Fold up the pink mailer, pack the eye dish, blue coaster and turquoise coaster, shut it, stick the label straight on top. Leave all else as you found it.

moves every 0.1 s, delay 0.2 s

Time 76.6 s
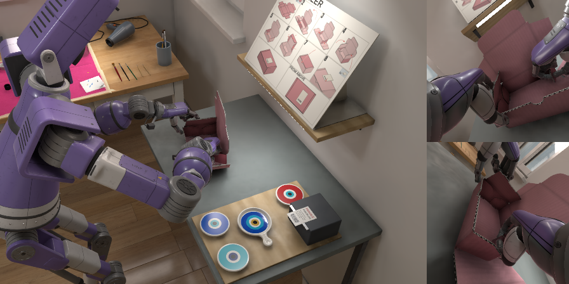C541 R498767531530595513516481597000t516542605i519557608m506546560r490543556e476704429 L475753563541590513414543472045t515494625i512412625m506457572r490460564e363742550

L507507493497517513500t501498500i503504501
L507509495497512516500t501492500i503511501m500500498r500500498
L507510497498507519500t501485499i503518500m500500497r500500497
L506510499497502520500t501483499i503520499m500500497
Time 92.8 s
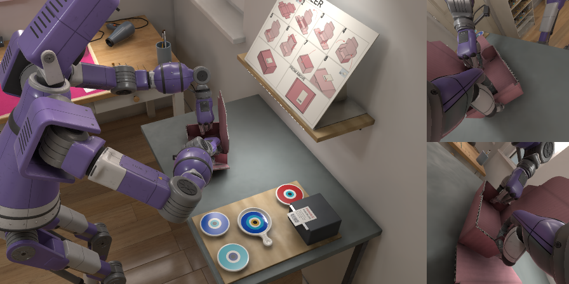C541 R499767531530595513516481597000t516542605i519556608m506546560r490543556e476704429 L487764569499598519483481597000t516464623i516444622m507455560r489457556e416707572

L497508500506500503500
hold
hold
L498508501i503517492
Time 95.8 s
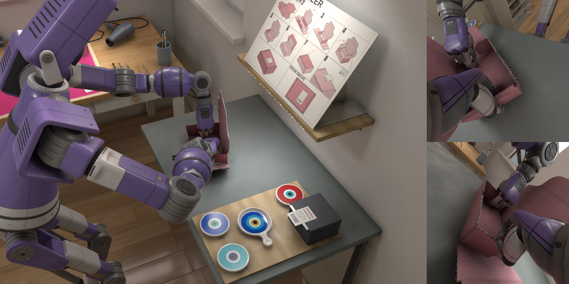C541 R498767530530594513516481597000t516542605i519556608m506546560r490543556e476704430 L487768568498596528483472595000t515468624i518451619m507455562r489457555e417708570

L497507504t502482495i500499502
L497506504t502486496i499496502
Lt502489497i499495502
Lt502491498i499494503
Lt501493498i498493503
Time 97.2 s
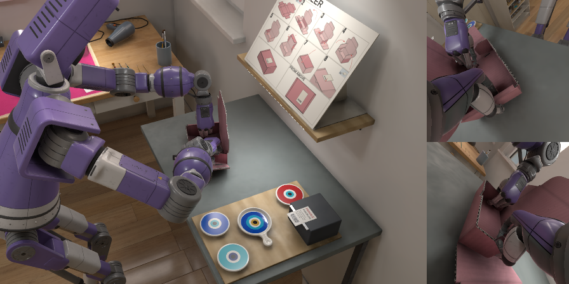C541 R499767531530595513516481597000t516542605i519556608m506546560r490543556e476704430 L486766569497596528484472595002t515468624i517445622m507456566r490457557e416708570

L498498504492499500500t501496499i499495502m500500501
L499497505486499498500
L500498505488499498500
Lr500501501
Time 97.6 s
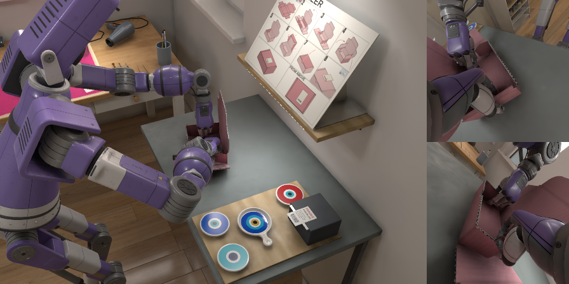C541 R499767531530595513516481597000t516542605i519556608m506546560r490543556e476704429 L485765568497597522484478596006t515468624i516439624m507456568r490457560e416708571

hold
hold
hold
L501501501500500500500
hold
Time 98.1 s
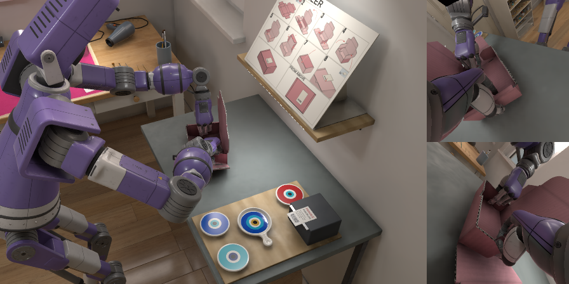C541 R499767531530595513516481597000t516542605i519556608m506546560r490543556e476704430 L485765568499599515484485597007t515468624i516438624m507455569r490457560e416708571

Lm500501499
hold
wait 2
L503498502498499500500
L504495502497499500500
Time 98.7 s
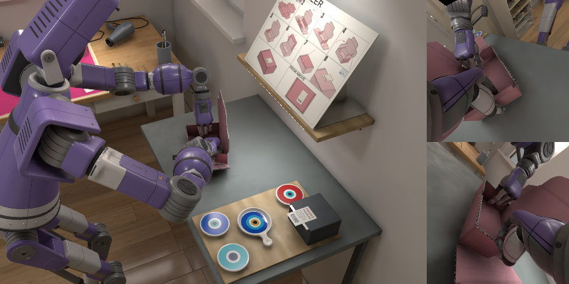C541 R499767531530595513516481597000t516542605i519556608m506546560r490543556e476704430 L485764568499599516484484597007t515468624i516438624m507455569r490458560e415708571

Lr500501500
L502498501499499500500
hold
hold
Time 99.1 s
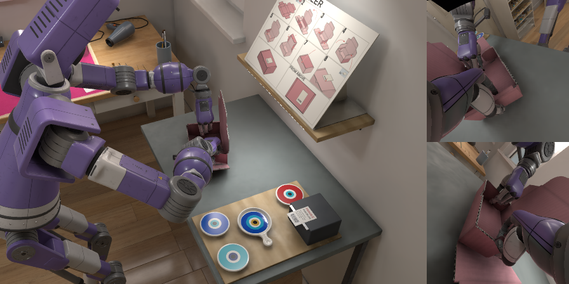C541 R499767531530595513516481597000t516542605i519556608m506546560r490543556e476704429 L486763568499599514483486598008t515469624i516438624m507455570r490459560e416707571

hold
hold
hold
hold
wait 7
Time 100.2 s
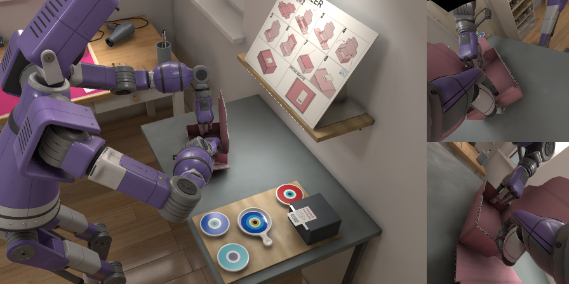C541 R499767531530595513516481597000t516542605i519556608m506546560r490543556e476704430 L486763569499599514483486598007t515468624i516438624m507456568r490459560e416707572

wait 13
L502498501
L501495502
L501495503
L501499504
L501504503
L501508502
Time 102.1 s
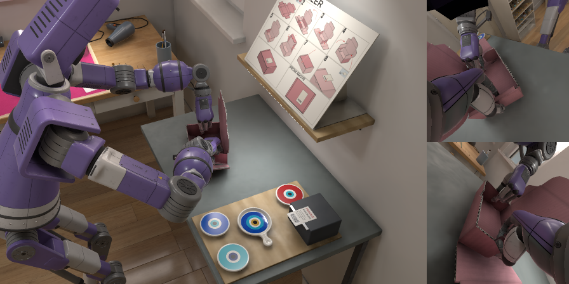C541 R499767531530595513516481597000t516542605i519556608m506546560r490543556e476704430 L486761569499599514483486598004t515466624i516438624m507456568r490459560e416706572

L501510500
L502511501500500501500
L501510501
hold
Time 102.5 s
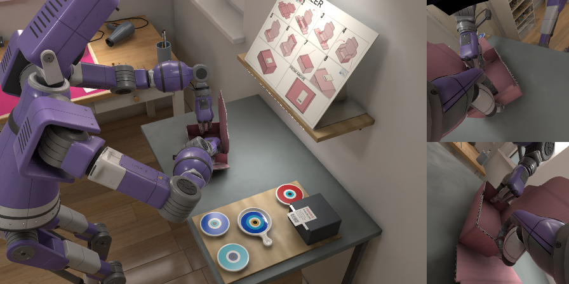C541 R499767531530595513516481597000t516542605i519556608m506546560r490543556e476704430 L486763569500599514483486598003t516465624i516438624m507456566r490459560e416706572

hold
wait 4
L501510502
L501512502
L500515502
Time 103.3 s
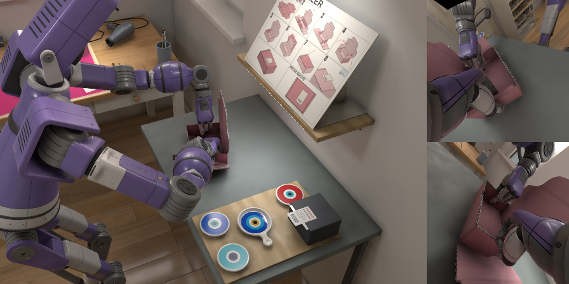C541 R499767531530595513516481597000t516542605i519556608m506546560r490543556e476704430 L486763569500599514483486598004t516466624i516438624m507456564r490459560e416707571

L500516503
L500517503
L499517503
L499518504
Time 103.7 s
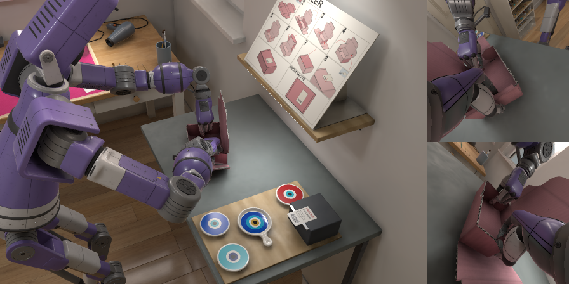C541 R499767530530594513516481597000t516542605i519556608m506546560r490543556e476704430 L487764569500599514483486598006t516468624i516438624m507455561r490459560e417707571

L498518505
L498518505
hold
hold
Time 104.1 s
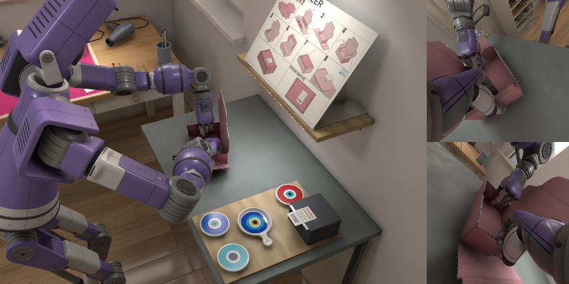C541 R498767530530594513516481597000t516542605i519556608m506546560r490543556e476704430 L487765569501599515483486598008t516469624i516438624m507455560r490459559e417707571

hold
hold
hold
hold
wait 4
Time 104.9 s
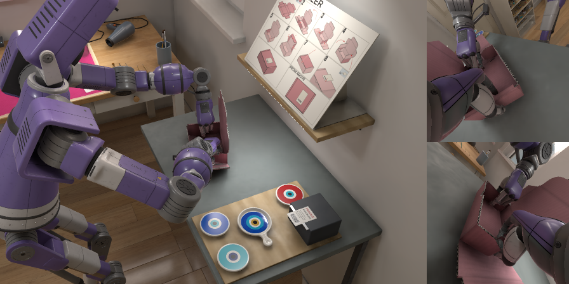C541 R498767530530595514516481597000t516542605i519556608m506546560r490543556e476704430 L487766568501599515483485597009t515471625i516438624m507455564r490458557e417707570

L497515506
L497517506
L497519506
L497520506
